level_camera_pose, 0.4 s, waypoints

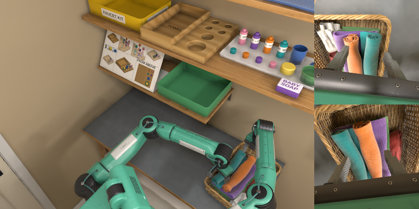R 460 1210 793, -11 99 -10, 65 -1 -76, 73. L 275 1201 674, 9 99 6, -55 0 84, 73. Base. Camera 1362, -3 71 70, 100 4 0
R615802448489599490565499424073 L569800418509599506445500584073 B500500500

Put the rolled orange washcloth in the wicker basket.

R613801444491599492565500424077 L553797424501600500466500594073
